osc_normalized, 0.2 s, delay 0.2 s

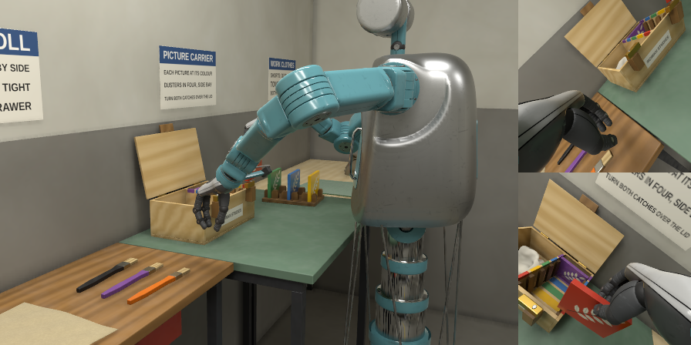R 519 -227 225, 5 14 -99, 99 -11 4, 7, tips 15 36 124, 21 58 125, 4 59 124. L 462 287 111, 6 -2 -100, -94 34 -7, 16, tips 15 -31 124, 21 -63 125, 4 -63 126. Base. Camera -2 1401 465, 29 -94 -18, -96 -29 1

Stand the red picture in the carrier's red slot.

[0.050, 0.273, -0.007, 0.001, -0.009, -0.014, 1.00, 0.000, 0.000, 0.000, 0.000, 0.000, 0.000, 0.000, 0.000, 0.000, 0.000, 0.000, 0.000, 0.000, 0.000, 0.000, 0.66, 0.000, 0.000, 0.000, 0.000, 0.000, 0.000, 0.000, 0.000, 0.000, 0.000, 0.000, 0.000]
